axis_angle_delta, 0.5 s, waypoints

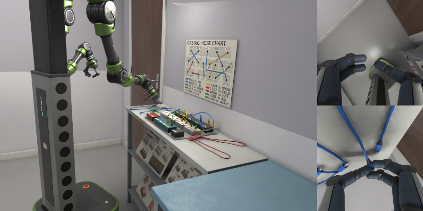R 670 -117 885, 66 6 -74, 23 93 29, 0, tips 0 -8 130, 12 12 132, -12 -2 127. L 359 341 1059, 11 31 -94, 48 -85 -23, 16, tips 0 17 130, 12 -16 131, -12 -16 131. Base. Camera -721 -1387 1334, 72 65 -24, 68 -73 3

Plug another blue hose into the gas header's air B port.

right position: 0.6 -0.5 -1.9; rotation: -0.39 -0.68 -0.62 0.1; gripper: 0.0; thumb: 0.0 1.1 -0.7; index: 0.0 -1.8 -1.2; middle: 0.0 -0.2 -0.2
left position: 0.0 0.0 0.0; gripper: 1.5; thumb: 0.0 0.0 0.0; index: 0.0 -0.1 0.0; middle: 0.0 0.0 0.0
base: 0.0 0.0 0.0
